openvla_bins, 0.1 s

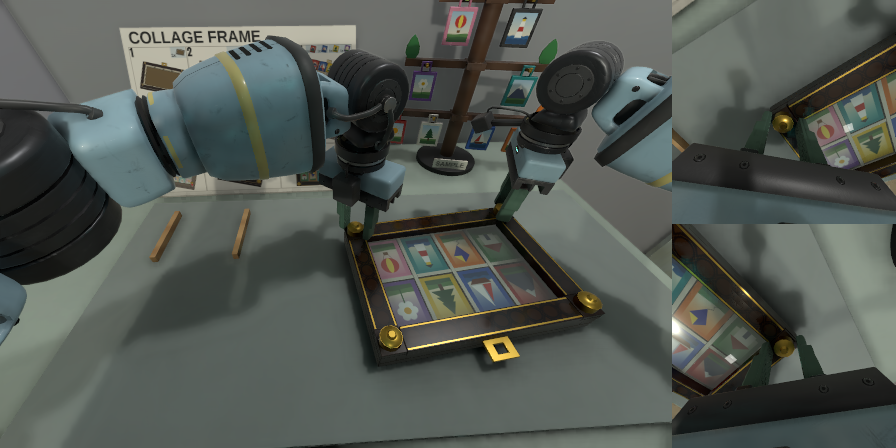R 296 -31 479, 0 71 71, 33 -67 67, 34. L 34 2 445, 0 71 70, 82 40 -41, 35. Base. Camera 377, 0 -71 -70

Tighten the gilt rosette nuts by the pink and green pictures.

128 128 128 128 125 125 55 128 128 128 128 124 124 52 128 128 128
